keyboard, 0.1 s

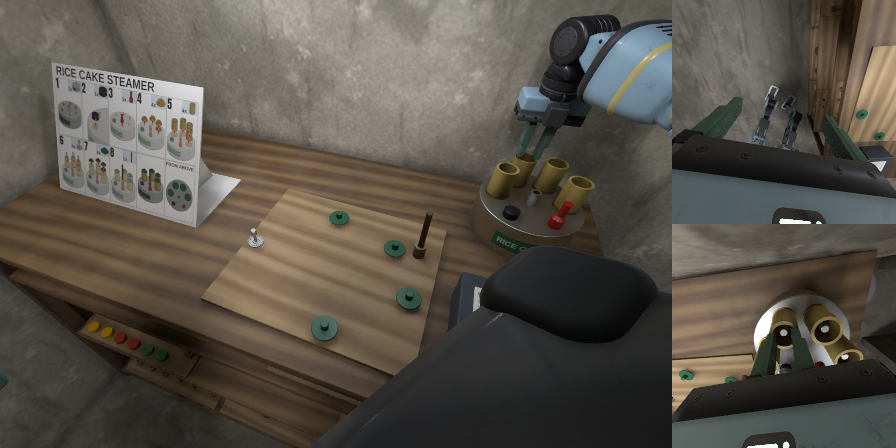R 402 372 585, 0 100 0, 97 0 -24, 22. L -292 245 43, 0 100 0, 61 0 79, 110. Base. Head -36 45. Camera 536, 0 71 71, 100 0 0

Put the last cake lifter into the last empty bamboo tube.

R> a3 r8 s1
